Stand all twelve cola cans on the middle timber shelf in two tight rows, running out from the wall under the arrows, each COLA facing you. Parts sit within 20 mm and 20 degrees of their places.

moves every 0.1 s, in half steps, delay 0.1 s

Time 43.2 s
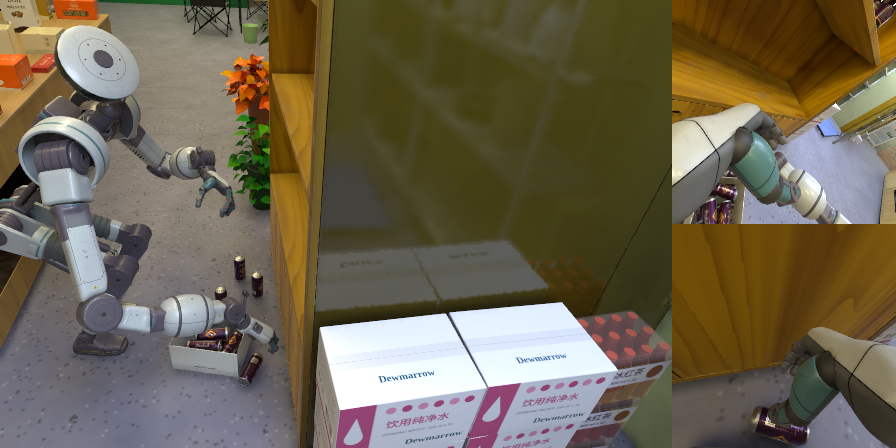C534 R452863571490595530592520466064t521516654i530600655m506600655e339765509 L399734618483534408403479510072t522488653i530396655m506396654e310762747

R495528503490486525500
R495534503492488521500
R493538503494490516500
R495536503495492509500
R494530505
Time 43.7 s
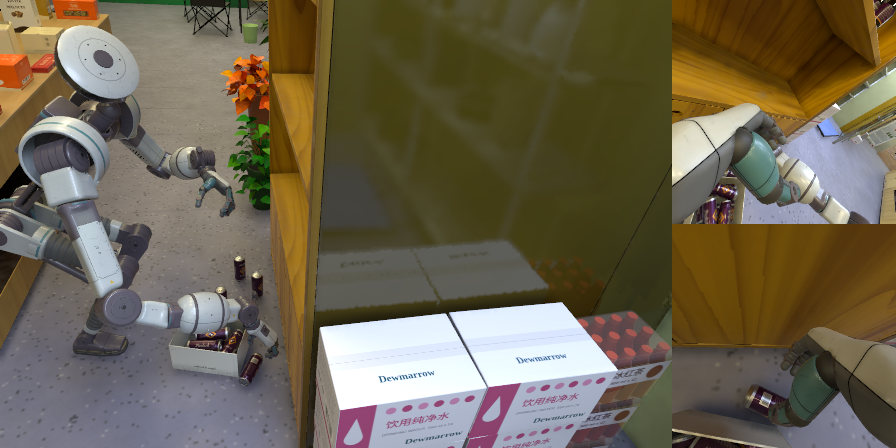C534 R450870571471593521590534473064t521516654i530600655m506600655e348765513 L399734618483534408403479510072t522488653i530396655m506396654e310762747

R495524503500500500500
R498514501
hold
hold
hold
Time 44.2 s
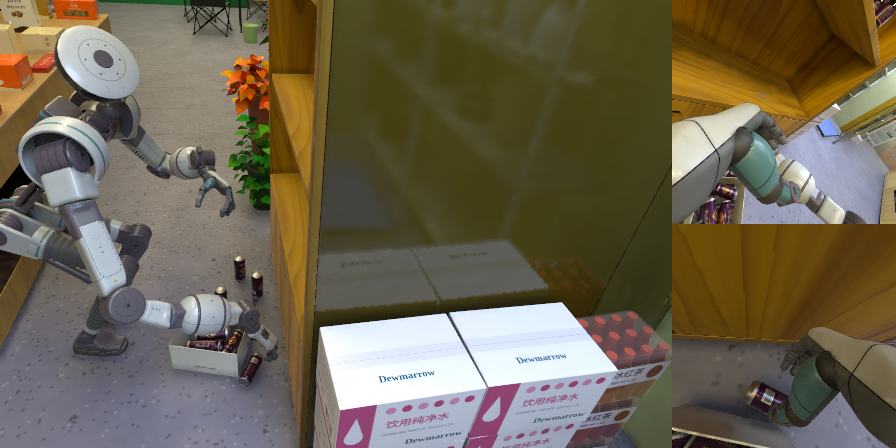C534 R449875571469593520590535474064t521516654i530600655m506600655e349766517 L399734618483534408403479510072t522488653i530396655m506396654e310762747

R498508501
R496520502501500502500i500501500m500501500
R492536506
R490548507501500502500
R488558508499500503500e510510531
R488558508e512510534
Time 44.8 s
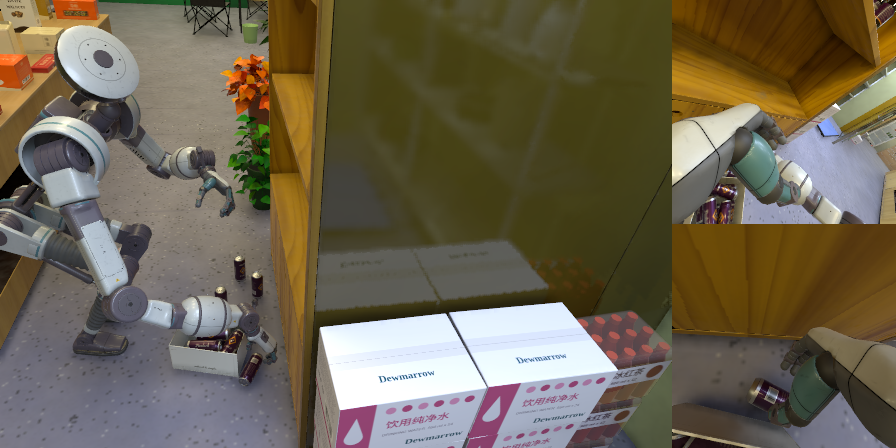C534 R447882572468593520590537475065t521515654i530600655m506601655e349768520 L399734618483534408403479510072t522488653i530396655m506396654e310762747

R489554505
R489546505500502500500
R489540505
R489534505
R491528504
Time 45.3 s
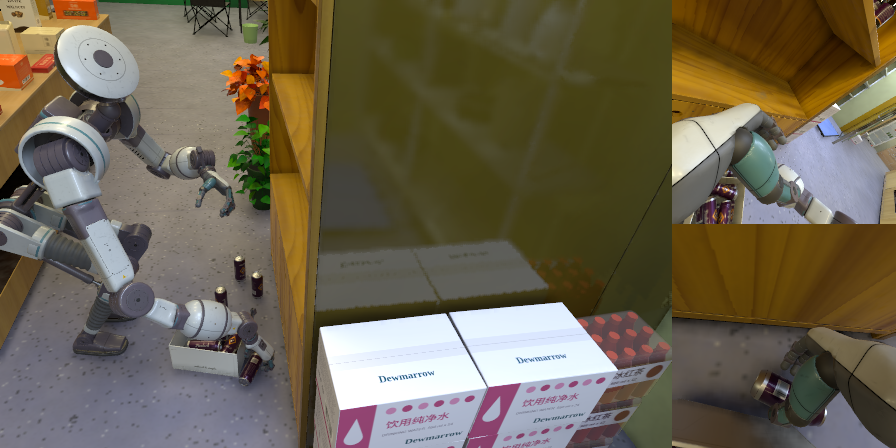C534 R444896574467592520589538474065t521515654i530600655m506601655e351771530 L399734618483534408403479510072t522488653i530396655m506396654e310762747

R493522503
R495516504
R496510502
R497506499
hold
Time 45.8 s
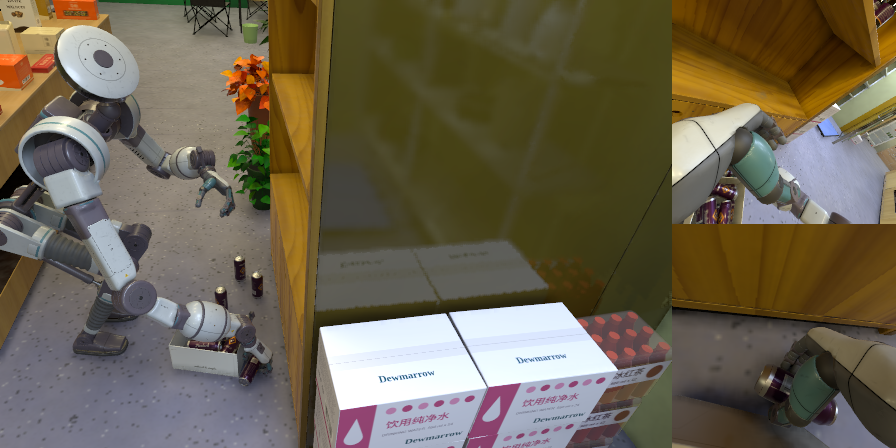C534 R443900575467592520589538474065t521515654i530600655m506601655e351772533 L399734618483534408403479510072t522488653i530396655m506396654e310762747

hold
hold
R497502499t500502500i500498500m500498500
R496506500t500505500i500495500m500494500
R496506500t500508500i500492500m500491500
Rt500510500i500490500m500490500
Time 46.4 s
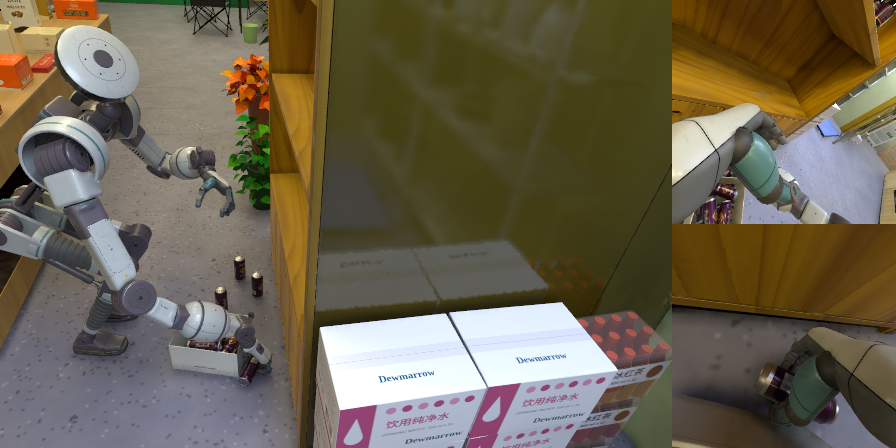C534 R442901574467592520589538474061t522517654i530598655m506599655e351772533 L399734618483534408403479510072t522488653i530396655m506396654e310762747

Rt500501500i500494500m500494500
Rt500505499i500497499m500498499
Rt501518497i500490498m500495498
Rt502531493i499484496m500492497
Rt502531493i499481496m500490497
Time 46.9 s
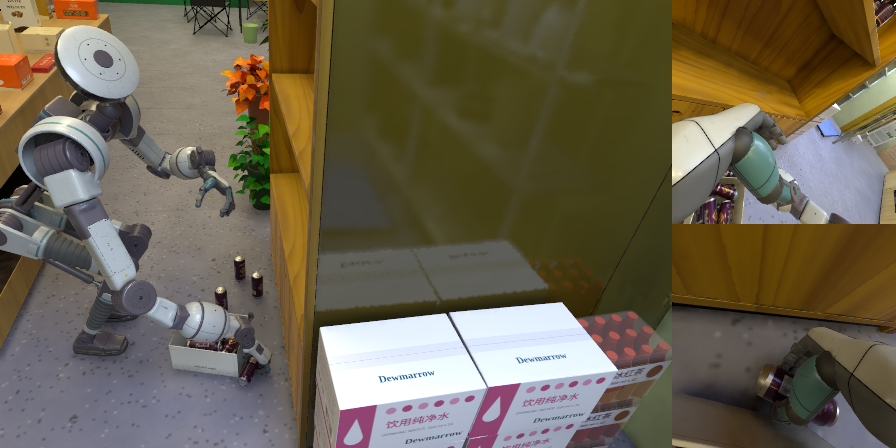C534 R442901575467592520589538474053t522520654i530593655m506593655e351772533 L399734618483534408403479510072t522488653i530396655m506396654e310762747

R503490501t502532492i499479495m500488496 L502500499
R506480499m501487497 L503502496501500502500
R511466499 L506502493
R513456500499498498500 L509502491501500502500
R515448504500494496500 L511504490502500504500
